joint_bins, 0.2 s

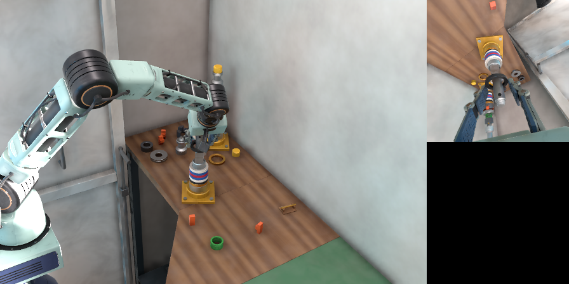R joints 42 33 42 97 17 49 -87, 579 54 210, 19 54 -82, -94 34 0, 55. Torso joints 331. Base. Camera -77 -1026 1092, 45 69 -57, 85 -52 4

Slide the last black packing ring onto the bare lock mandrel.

125 133 126 132 125 119 125 83 128 128 128 128
